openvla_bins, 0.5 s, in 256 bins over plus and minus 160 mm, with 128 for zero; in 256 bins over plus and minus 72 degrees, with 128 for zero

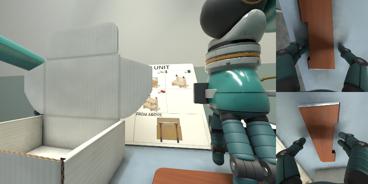R 131 118 155, 0 100 -2, -33 -1 -94, 88, tips 0 -54 145, 12 52 147, -12 52 147. L -392 137 495, 0 100 -1, 97 0 -26, 88, tips 0 53 145, 12 -52 147, -12 -52 147. Base. Camera 150, 0 -100 1

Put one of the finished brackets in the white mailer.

128 138 128 128 128 128 179 128 128 128 128 128 128 128 128 128 128 128 128 128 128 128 178 128 128 128 128 128 128 128 128 128 128 128 128
